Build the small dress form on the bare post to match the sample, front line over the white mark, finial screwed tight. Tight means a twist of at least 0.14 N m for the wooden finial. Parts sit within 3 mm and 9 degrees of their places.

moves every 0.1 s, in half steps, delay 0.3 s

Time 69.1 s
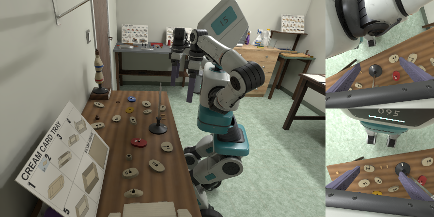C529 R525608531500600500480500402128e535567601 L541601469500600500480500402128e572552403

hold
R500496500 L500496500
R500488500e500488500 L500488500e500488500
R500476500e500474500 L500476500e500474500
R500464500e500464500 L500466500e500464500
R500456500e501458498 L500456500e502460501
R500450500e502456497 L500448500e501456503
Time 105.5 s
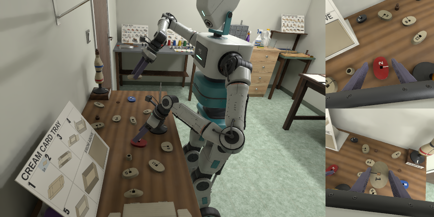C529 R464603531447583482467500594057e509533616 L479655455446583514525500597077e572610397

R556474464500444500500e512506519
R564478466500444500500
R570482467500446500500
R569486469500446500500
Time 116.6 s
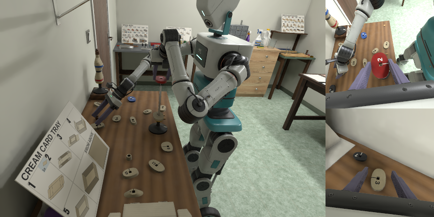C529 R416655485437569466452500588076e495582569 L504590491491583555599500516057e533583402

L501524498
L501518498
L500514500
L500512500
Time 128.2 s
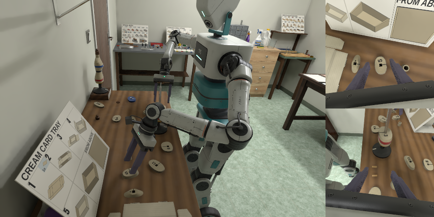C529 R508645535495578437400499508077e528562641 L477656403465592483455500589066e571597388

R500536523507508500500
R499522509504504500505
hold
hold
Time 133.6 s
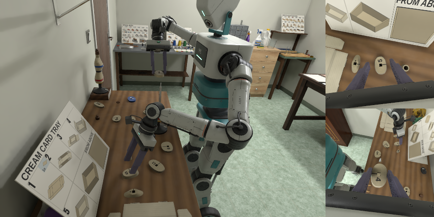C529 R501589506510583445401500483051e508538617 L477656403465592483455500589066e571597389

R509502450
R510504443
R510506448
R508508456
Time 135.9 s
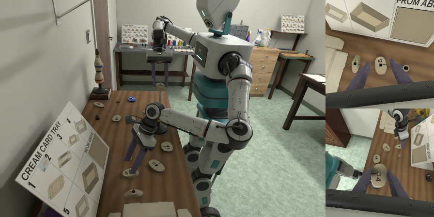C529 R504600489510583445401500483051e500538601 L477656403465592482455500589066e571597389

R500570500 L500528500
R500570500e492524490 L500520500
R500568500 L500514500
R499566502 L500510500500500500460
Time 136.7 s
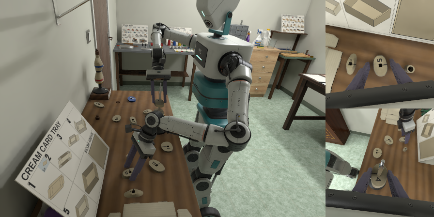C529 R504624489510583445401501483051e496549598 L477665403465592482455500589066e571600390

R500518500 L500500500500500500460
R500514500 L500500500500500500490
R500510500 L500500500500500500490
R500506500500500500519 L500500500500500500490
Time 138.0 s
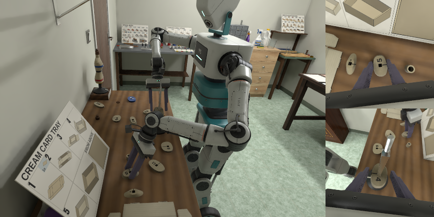C529 R504636489510583445401500483070e495555597 L477665403465592482455500589044e571600390

R509436547506464501500 L520416556501552498500
R517452550508454502500 L526420569501552498500
R524478547510448503500 L530426578500552500500
R523504539511446504490 L532428579500552500500
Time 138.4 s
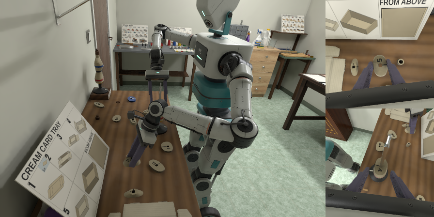C529 R503625500514584447403500475070e500550608 L478650408461592491478500597044e574592385

R513522533510444506500 L532430579501550498500
R497532528508446507500 L532430579501550498500
R481536524506446506500e482512459 L533428582501550498500
R470540519505446508500 L533428582501548498500
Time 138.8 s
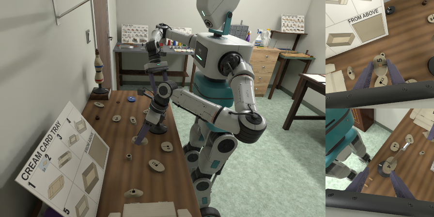C529 R507619509527587458416500446070e500550610 L484635422460592504512501599044e575584382

R460542516504446509500 L534430580501548498500
R456544516505446508500 L534430580501550498500
R455544517503444506500 L534428580501552498500
R457544521501444505500 L535428579501552498500e430474517
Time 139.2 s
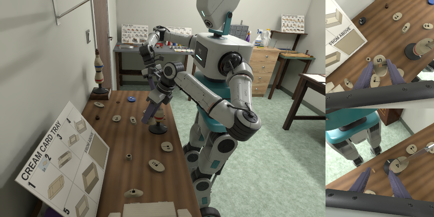C529 R505626515536590476445500417060e497553602 L492619439465592517547501588044e569583383

R460542528500446504500 L535430579501552498500e434452514
R466538533498446503500 L533434578503552499500e435450520
R476536541500446500500 L525448568503550499500e444454520
R480534546501446498500 L518464552501544498500e458456517
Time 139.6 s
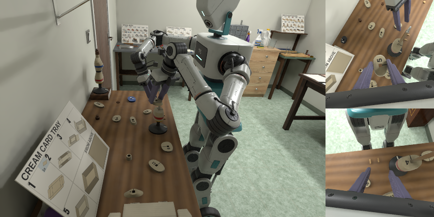C529 R495637519538592496489501401060e493559591 L500602458476592530579501561044e554581387

R487536546501444498500 L511480537501534498500
R489536542501446498500 L505492524502524501500
R490536533501450498500 L500498512502514501500
R491534523500456500500
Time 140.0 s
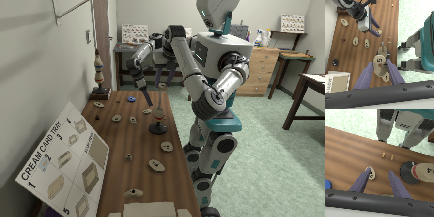C529 R490644527537592510524500403060e493563587 L506591471487592536595500532044e542571392

R496528511499466502500
R499522506499476502500
R498512503499488502500
hold
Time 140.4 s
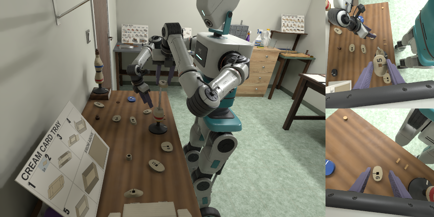C529 R487653536531592525563500422060e492566584 L507589475493592539599500517044e539570394

hold
hold
L497500517
L494500534
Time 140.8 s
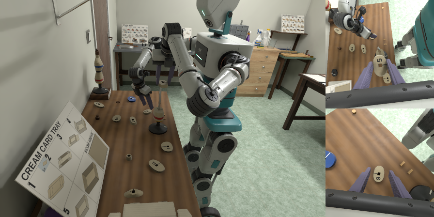C529 R487656537528592528571500430060e492567584 L507589475493592539599500517044e539570394

L491502550
L490504557500498500500
L490504552
L492506544
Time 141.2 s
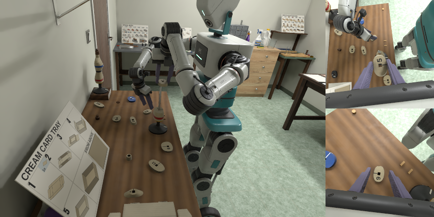C529 R487656537528592528571500430060e492567584 L506589480493592538599500517044e535570396

L494508529
L495510516
L499514506
L501518503
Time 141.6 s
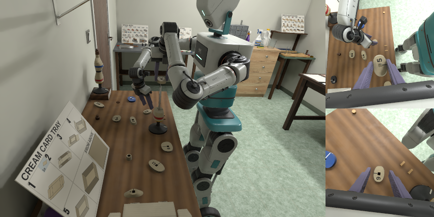C529 R487656537528592528571500430060e492567584 L504591491493592538598500518044e527570404

L500524500
L501528498
L501524498
L500518500
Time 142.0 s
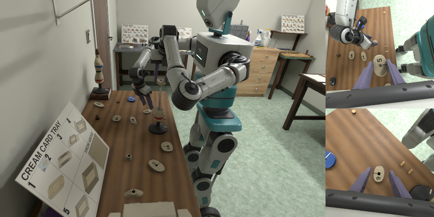C529 R487656537528592528571500430060e492567584 L504594492493592538598500518044e526571405

L500514500
L500512500
hold
hold
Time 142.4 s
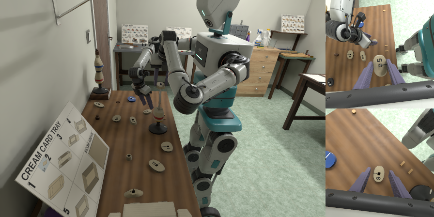C529 R487656537528592528571500430060e492567584 L504599492493592538598500518044e528574404

hold
R500510500500498500500 L500514500
R501522498 L500532500
R501530498 L500548500
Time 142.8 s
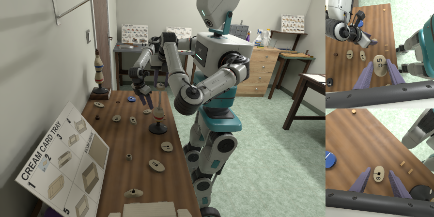C529 R487656537528592528571500430060e492567584 L504600492493592538598500518044e528575404

R500532500 L500558500
R502528501 L500562500
R500522500 L500562500
R500514500 L500562500
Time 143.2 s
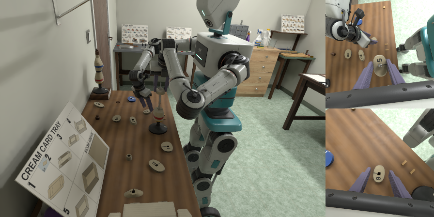C529 R487660536527592528572500430060e493569583 L504607492493592538598500518044e530579403

R500508500500500500460 L500560500
R500504500500500500460 L500552500
R500502500500500500460 L501542498
L500532500
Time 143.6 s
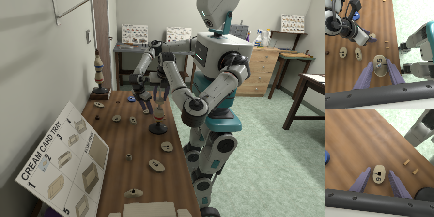C529 R487665537527592528572500430060e493572582 L504622492493592538598500518044e535585401

L500524500
R500500500500500500460 L500518500
R500500500500500500490 L500512500
R500500500500500500490 L500508500
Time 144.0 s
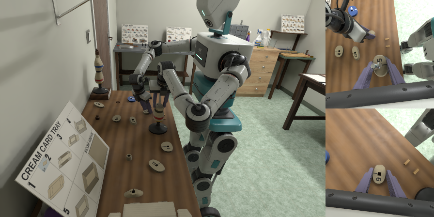C529 R487665537527592528572500430040e493573582 L504631492493592538598500518044e538590401

R500500500500500500490 L498504499500500500519
L498502499
hold
hold
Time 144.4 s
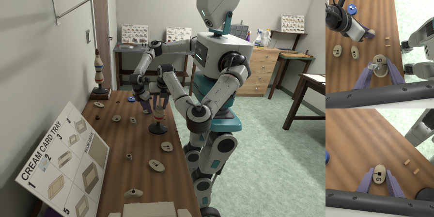C529 R487665537527592528572500430040e493573582 L504633492493592538598500518044e539591401

hold
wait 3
R501472498500506500500 L506488478
R502446497500516500500 L511474451
R505430491500534500500e497462524 L513468427500504500500
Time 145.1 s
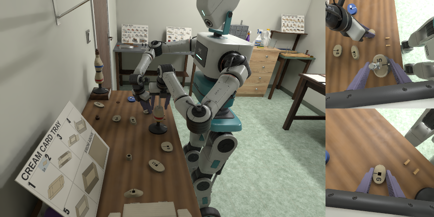C529 R487665537527592528572500430040e493573582 L504633492493592538598500518063e539591401

R512426488501548498500e501460531 L514474413500510500500
R515424483501554498500 L510498408501516498500
R518428478501556498500 L505522413499520497500
R518430473500556500500 L502532418498518499500
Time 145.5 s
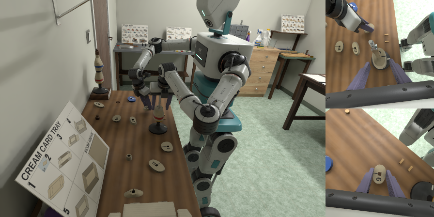C529 R487658536529592525565500424040e493567585 L505630485493592538598500517063e546587394

R518432473500556500500 L501530428500516500530
R519432472499556497500 L501522447500514500500
R517432471499556497500e510462529 L502514466498512499500
R517430471501554498500e510460529 L500508484497508501500e502496497
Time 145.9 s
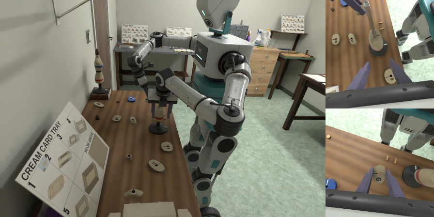C529 R491640531537592509524500403040e493560592 L507631463499592539600500504063e561581385

R519430472501554498500e514462531 L500502496
R517430471498556499500
R516432472498556499500
R515432471500556500500
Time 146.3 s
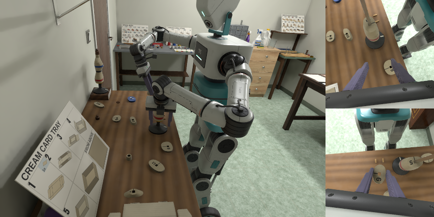C529 R494627525538592495487500401040e496552599 L507635455502592539600500495074e565580383

R514432473501556498500
R514432473501554498500
R514434473498554499500
R512442472498554499500e523450512
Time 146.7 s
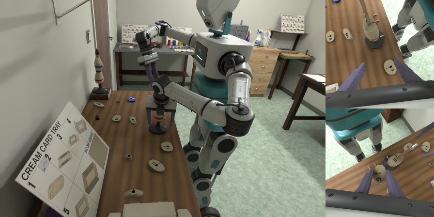C529 R498611519533592479447500415040e499544605 L507635455502592539600500495093e565579383

R511452474500554500500
R507466476501548498500
R503478479500542500500
R501488482500532500500
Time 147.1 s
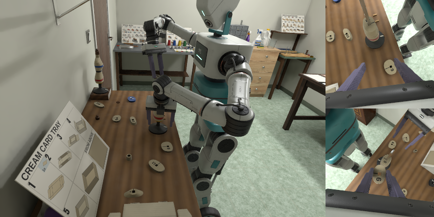C529 R501595512520592466415500448040e504534608 L507635455502592539600500495093e565579383

R501494487498522499500
R500498493498512499500
hold
hold
